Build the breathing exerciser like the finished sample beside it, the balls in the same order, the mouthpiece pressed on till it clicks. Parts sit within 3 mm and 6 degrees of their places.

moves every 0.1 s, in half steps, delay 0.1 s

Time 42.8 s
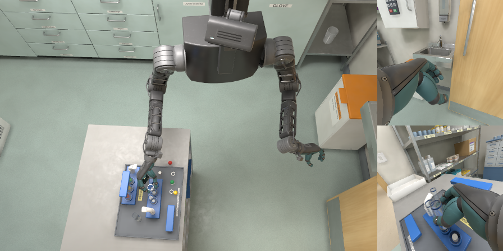C565 R441861336535567434412499452024t516527624i523567625m507567625r490543556e445840470 L648869370541580457415516449041t515481624i524425625m506425625r490460566e618838468

R500502500501500504500
R502502501500500508500
R503506499e500498500
R502510501e489496501
R498514499e491498501
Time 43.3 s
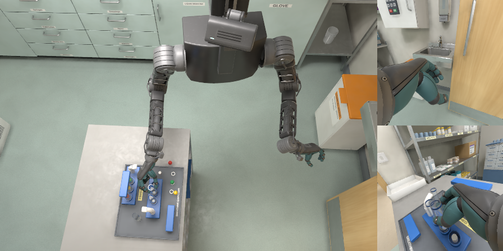C565 R441862336532568434412496452024t516527624i523567625m507567625r490543556e446840470 L648869370541580457415516449041t515481624i524425625m506425625r490460566e618838468

R497516501e497500501
R500516500e496498501
R500516500e491496501
Re492498500
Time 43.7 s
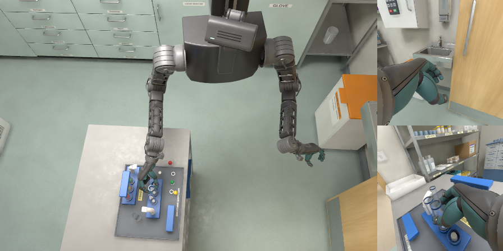C565 R441865336532568434412496452024t516527624i523567625m507567625r490543556e444839470 L648869370541580457415516449041t515481624i524425625m506425625r490460566e618838468

hold
hold
hold
R500502500t500506499i500497499m500497499
R500504500t499500500i500499500m500499500
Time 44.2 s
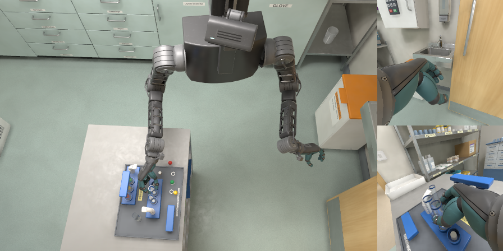C565 R441866336532568434412495452024t516527624i523567625m507567625r490543556e443839470 L648869370541580457415516449041t515481624i524425625m506425625r490460566e618838468

Rt500498500i500502500m500502500
R499500502t500496500i500505500m500505500
R496490507t500491500i500510500m500510500r500499502
R489476513i500508500m500508500r500498506
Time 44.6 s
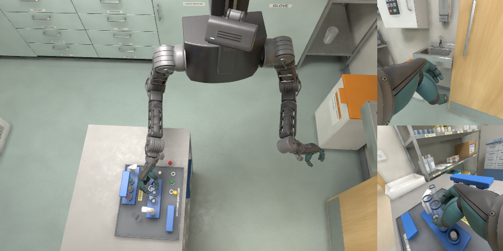C565 R441867336532568434412495452029t515525625i524569625m507569625r490543556e443839471 L648869370541580457415516449041t515481624i524425625m506425625r490460566e618838468

R483462522501496503500t500495500i500504500m500504500r500497507
R477452526501492503500t500496500i500503500m500503500r500498506
R474444517503482503500i500503500m500503500r500500504e410460512
R475442500506474502500r500500503e385446491
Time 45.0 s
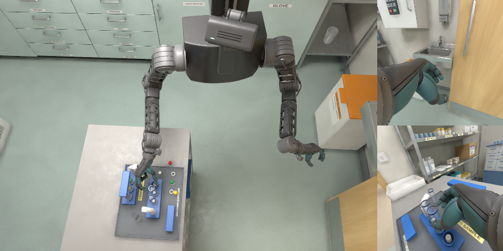C565 R437860340533569435414495450045t515517625i524577626m507577625r490540563e438836474 L648869370541580457415516449041t515481624i524425625m506425625r490460566e618838468

R470446474507468504500
R466458454507468504500r500500501
R458472432507468504500
R450484417507466504500
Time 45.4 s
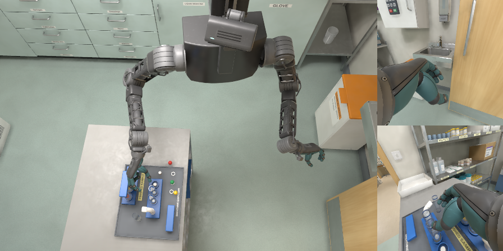C565 R432849336544572447426495433049t515515625i524579626m507580625r490540566e414824468 L648870370541580457415516449041t515481624i524425625m506425625r490460566e618838468

R445500407509466505500
R443514407509466505500
R445530414507468504500
R451542424507470504500
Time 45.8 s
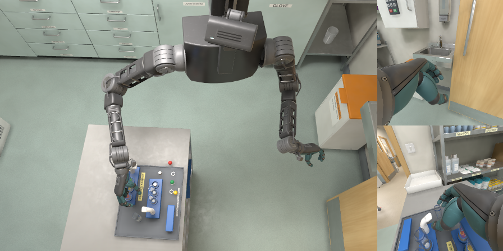C565 R424848320551576461442497418050t515515625i524579626m507580625r490540566e396807446 L648870370541580457415516449041t515481624i524425625m506425625r490460566e618838468

R470544442505476504500
R489538463503482503500
R497526482
R499510496500496500500
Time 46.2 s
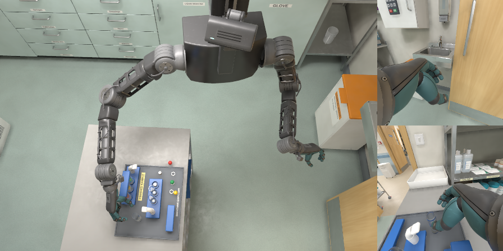C565 R416856306556579476461500408050t515515625i524579626m507580625r490540566e399806430 L648869370541580457415516449041t515481624i524425625m506425625r490460566e618838468

hold
hold
hold
hold
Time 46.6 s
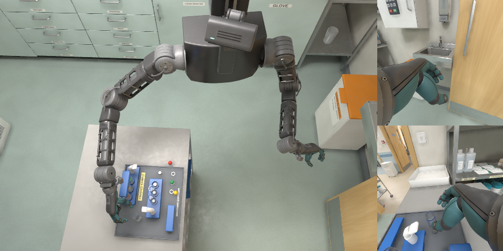C565 R415858305557579477463500407050t515515625i524579626m507580625r490540566e400806429 L648869370541580457415516449041t515481624i524425625m506425625r490460566e618838468

hold
R509510497t500503500i500499500m500499500
R516520495t500507499i500497500m500496499r500500499
R523528493t500502500i500499500m500498500r500501500
R521530494t500505499i500496499m500497499r500500499
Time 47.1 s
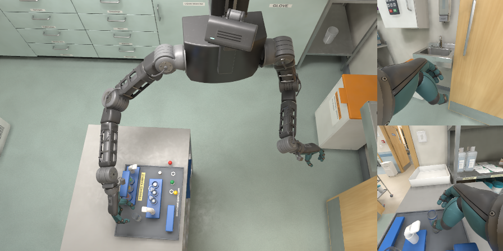C565 R418860305557579477463500407043t515519624i524578626m507577625r490540566e401808428 L648869370541580457415516449041t515481624i524425625m506425625r490460566e618838468

R521530494t500501500i500499500m500499500r500500501
R519530493t500506500i500497500m500497500r500500499
R513522493498500499500t500503500i500496500m500496500r500500501
R508512496t500503500i500495500m500496500
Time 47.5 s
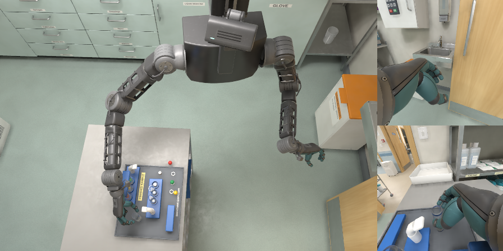C565 R422867303557579477463500407037t515523624i524575625m507575625r490540565e405811426 L648869370541580457415516449041t515481624i524425625m506425625r490460566e618838468

R503504499t500503500i500495500m500496500
Ri500496500m500496500
Rt499503500i500495500m500496500
Rt499504500i500496500m500496500
